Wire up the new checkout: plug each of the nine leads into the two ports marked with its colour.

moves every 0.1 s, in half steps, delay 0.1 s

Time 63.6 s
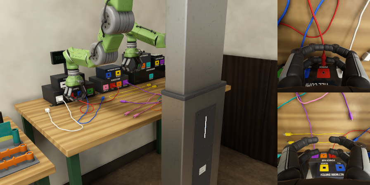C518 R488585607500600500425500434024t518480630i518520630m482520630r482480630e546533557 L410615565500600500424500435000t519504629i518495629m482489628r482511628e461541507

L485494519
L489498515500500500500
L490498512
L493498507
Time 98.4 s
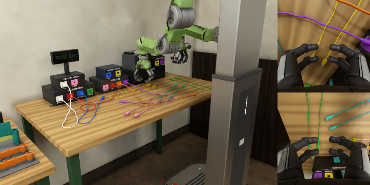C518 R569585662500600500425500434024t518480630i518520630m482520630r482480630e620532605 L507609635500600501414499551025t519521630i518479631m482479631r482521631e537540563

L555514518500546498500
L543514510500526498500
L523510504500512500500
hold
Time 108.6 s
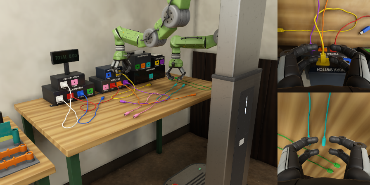C518 R560611648500600500406500535024t518480630i518520630m482520630r482480630e621535603 L470591627501600501424501435027t518521631i518478631m482478631r482521631e521531569

R502498498500500500500 L521480402
L521478410498498500500
L519482429
R502500500 L512490449
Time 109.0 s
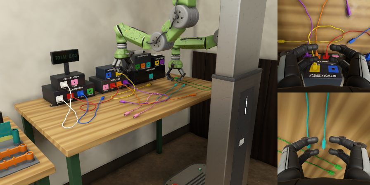C518 R559612647500600500407500537024t518480630i518520630m482520630r482480630e621535604 L474586609500600501425501434026t518521631i518479631m482479631r482521631e530535556

L507496472498500500500
hold
hold
hold
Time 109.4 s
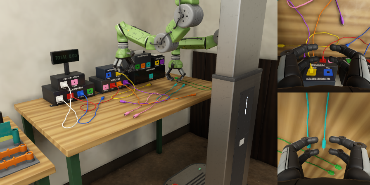C518 R559612647500600500407500537024t518480630i518520630m482520630r482480630e621535604 L476585602500600500425500434026t518521631i518479631m482479631r482521631e533536551

hold
hold
hold
hold
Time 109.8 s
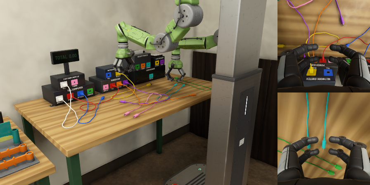C518 R559612647500600500407500537024t518480630i518520630m482520630r482480630e621535604 L476585602500600500425500434026t518521631i518479631m482479631r482521631e533536551

hold
R498518498500508500500
R498536498500516500500t500502500i500498500m500497500r500503500 L504498497
R500542498t500503499i500495498m500495498r500505498
R502538500t500512494i500481490m500481490r500518490 L502500500
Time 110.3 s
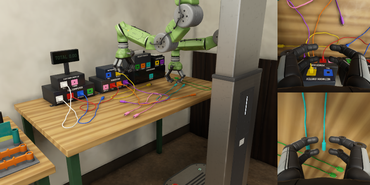C518 R559616647501600500409501542024t518480630i518520630m482520630r482480630e620536604 L476585602500600500425500434026t518521631i518479631m482479631r482521631e533536551

R502528500t500501499i500497499m500497499r500503499
R502518500t500508496i500487494m500487494r500513494
R504512497t500495504i500509506m500508506r500492507
Rt500498503i500502504m500506505r500495508
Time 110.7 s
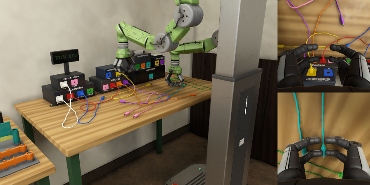C518 R558621647500600500410500543007t518487628i518510626m482511626r482491624e619537605 L476585602500600500425500434026t518521631i518479631m482479631r482521631e533536551

Rt500501503i500500505m500505504r500497508
R504510497t500505501i500497502r500493508
Rt500506500i500496500
Rt500505500i500495500r500491508
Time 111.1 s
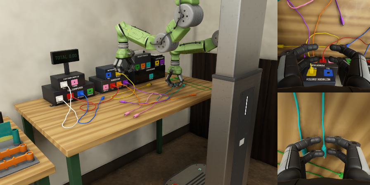C518 R559622647500600501410500543005t518488630i518510631m482516630r482494623e619537605 L476585602500600500425500434026t518521631i518479631m482479631r482521631e533536551

Rt500504500i500495500
Rt500504500i500495500
Rt500505499i500494499
Rt500501499i500498499m500499500
Rt500504496i500492495m500494497r500498505
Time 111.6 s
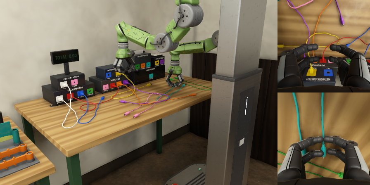C518 R558622647500600501410500543000t518492632i518507632m482516630r482492623e619537605 L476585602500600500425500434026t518521631i518479631m482479631r482521631e533536551

hold
R505504497m500495498r500498506
R504498497
R504488497
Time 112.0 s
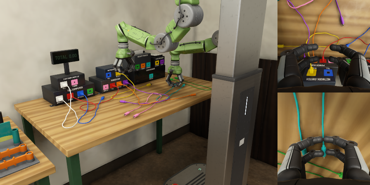C518 R559621647500600500410500543000t518492631i518506632m482512629r482493624e619537605 L476585602500600500425500434026t518521631i518479631m482479631r482521631e533536551

R504478497t500506497i500492495m500497499r500498504
R502470498t500506496i500491494m500497498r500500501
R502468498t500507496i500490494m500497499r500502499
R502478500t500508495i500489493m500497498r500503498
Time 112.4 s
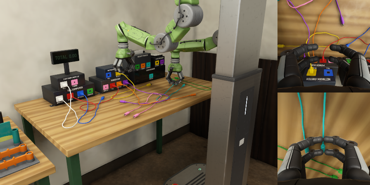C518 R559617647500600500410500543000t518492631i518506632m482509628r482491628e620536604 L476585602500600500425500434026t518521631i518479631m482479631r482521631e533536551

Ri500488493m500497499r500504499
Rt500509495i500487492m500497499r500504499
Rt500509494i500486491m500496498r500504498
Rt500510494i500485491m500495498r500505498
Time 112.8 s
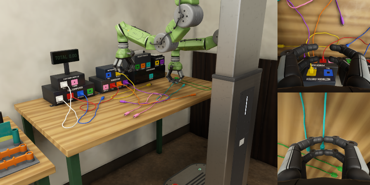C518 R559615647500600500410500543000t518493631i518506632m482507627r482494627e621535604 L476585602500600500425500434026t518521631i518479631m482479631r482521631e533536551

Rt500511493i500484490m500494497r500505497
Rt500510494i500485491m500495498
Rt500502496i500494494m500501500r500499500 L502498498
Rt500492498i500507497m500509502r500490502
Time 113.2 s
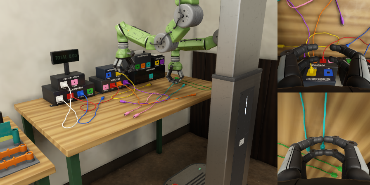C518 R559615647500600500410500543000t518493632i518506632m482506627r482494627e621535604 L476585602500600500425500434026t518521631i518479631m482479631r482521631e533536551

Rt500487499i500513498m500513503r500486503
Rt500487500i500515500m500512503r500488503
Rt500493501i500510502
Rt500499500i500504501
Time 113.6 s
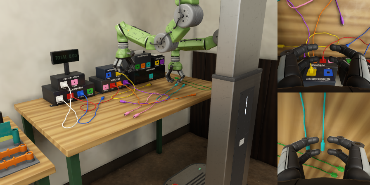C518 R559615647500600500410500543022t518480630i518518630m482518630r482482630e621535604 L476585602500600500425500434026t518521631i518479631m482479631r482521631e533536551

hold
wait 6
R502494498
R502482498
R500478500
